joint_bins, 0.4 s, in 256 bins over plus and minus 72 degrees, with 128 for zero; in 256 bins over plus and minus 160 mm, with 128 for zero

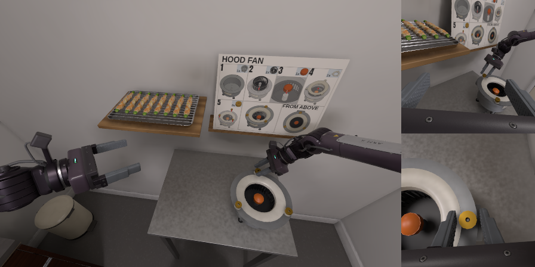R joints 93 54 -128 80 -33 35 -139, 532 -261 162, 6 57 -82, 100 -9 1, 33. L joints -19 34 45 141 -72 18 -111, 394 194 446, 56 -79 -22, -79 -60 14, 110. Torso joints 921. Base. Head 0 44. Camera 138 0 775, 72 0 -70, 0 -100 0

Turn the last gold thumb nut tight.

128 127 128 127 128 129 127 0 128 128 128 128 128 128 128 255 128 128 128 128 128 128
